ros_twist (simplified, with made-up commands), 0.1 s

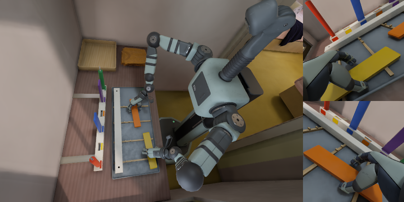R 438 -65 814, -4 37 -93, 99 12 0, 57, tips 13 4 104, 20 74 105, 5 74 105, -9 34 55. L 360 213 814, 5 -37 -93, -99 -13 0, 58, tips 13 -4 105, 20 -74 105, 5 -74 105, -9 -34 55. Base. Camera 546 391 1727, -22 -49 -84, -98 11 19

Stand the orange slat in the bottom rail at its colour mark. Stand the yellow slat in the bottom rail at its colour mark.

right_twist: {linear: {x: -0.003, y: 0.012, z: -0.027}, angular: {x: 0.00, y: 0.00, z: 0.00}}
right_gripper: {position: 0.058}
right_thumb: {thumb_x: 0.000, thumb_y: 0.000, thumb_z: 0.000}
right_index: {index_x: 0.000, index_y: 0.000, index_z: 0.000}
right_middle: {middle_x: 0.000, middle_y: 0.000, middle_z: 0.000}
right_ring: {ring_x: 0.000, ring_y: 0.000, ring_z: 0.000}
left_twist: {linear: {x: 0.003, y: -0.008, z: -0.026}, angular: {x: 0.00, y: 0.00, z: 0.00}}
left_gripper: {position: 0.058}
left_thumb: {thumb_x: 0.000, thumb_y: 0.000, thumb_z: 0.000}
left_index: {index_x: 0.000, index_y: 0.000, index_z: 0.000}
left_middle: {middle_x: 0.000, middle_y: 0.000, middle_z: 0.000}
left_ring: {ring_x: 0.000, ring_y: 0.000, ring_z: 0.000}
cmd_vel: {linear: {x: 0.000, y: 0.000}, angular: {z: 0.00}}
